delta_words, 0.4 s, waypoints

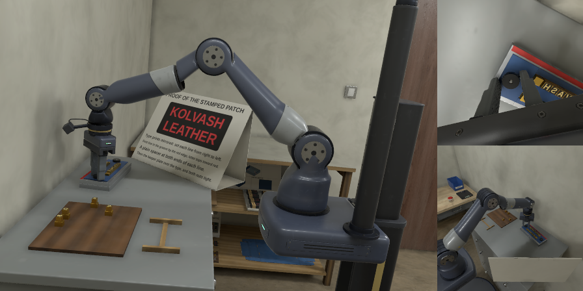R -313 387 1093, -1 100 0, -66 0 75, 31. Base. Camera 1379, 3 23 97, 99 -11 0

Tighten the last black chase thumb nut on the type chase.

R left 1 away 1 ccw 1 close 16 B500500500
